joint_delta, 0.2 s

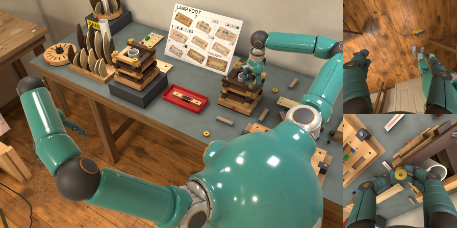R joints 100 96 -83 112 106 -86 47, 398 -374 183, -1 0 -100, 98 -18 -1, 16, tips 0 -17 145, 12 16 146, -12 16 146. L joints -8 138 20 77 136 -94 93, 401 457 358, 0 -1 -100, 0 -100 1, 126, tips 0 75 145, 12 -74 147, -12 -74 147. Torso joints 474. Base. Camera -316 449 1112, 60 -34 -73, -53 -84 -5

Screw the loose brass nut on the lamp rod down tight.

R525495467494503505781486t500518492i500488496m500488496 L495502501499501502499500 B500500500
